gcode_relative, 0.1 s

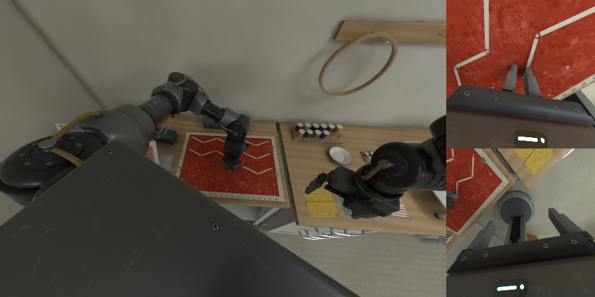R 354 -155 1108, 0 0 -100, 0 -100 0, 110. L 425 188 829, -1 3 -100, -58 -82 -2, 16. Base. Head 32 56. Camera 110 38 1519, 47 30 -83, 53 -85 0

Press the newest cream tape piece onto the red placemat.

T2 G91 G1 X-0.2 Y0.2 Z-0.9 A-0.5 B-0.3 C0.0 S16.3
